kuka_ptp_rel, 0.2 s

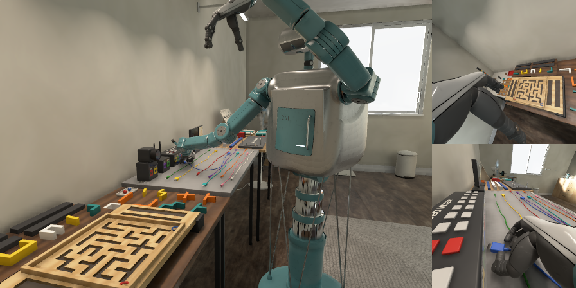R joints 39 21 72 47 -77 -65 135, 248 -756 4, 9 -59 -80, -99 -15 0, 14, tips 17 26 106, 17 68 107, 6 44 74. L joints 116 11 -55 62 60 -109 42, 559 99 574, 0 0 -100, -100 0 0, 96, tips 15 12 123, 21 -106 124, 4 -106 125. Torso joints 354. Base. Camera 1066 794 436, -55 -81 -18, -83 56 0

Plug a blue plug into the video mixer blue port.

R: PTP_REL {A1 -0.24, A2 0.52, A3 -0.24, A4 -1.81, A5 -0.29, A6 0.45, A7 1.74}
